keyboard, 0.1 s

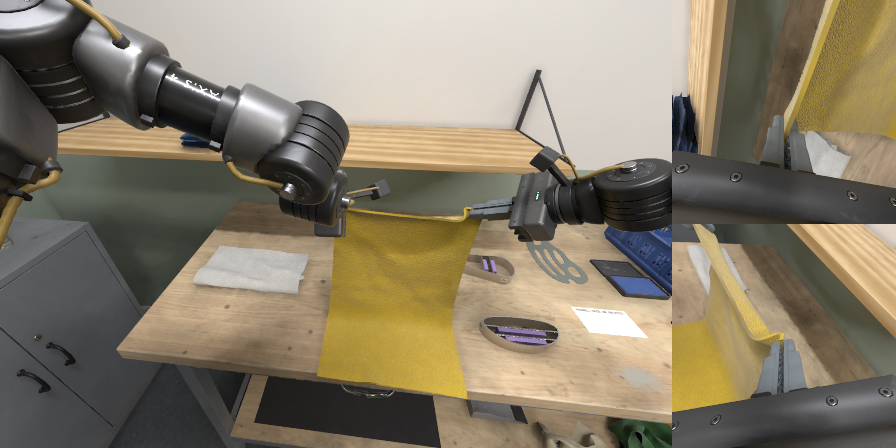R 276 280 449, -55 53 65, 44 -48 76, 3. L 9 293 479, 18 59 79, -3 80 -59, 3. Base. Head 6 34. Camera 732, 0 57 82, 100 0 0

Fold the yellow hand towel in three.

R> d1 f9 w9 i1 l1 x2 L> d1 f10 w9 x3
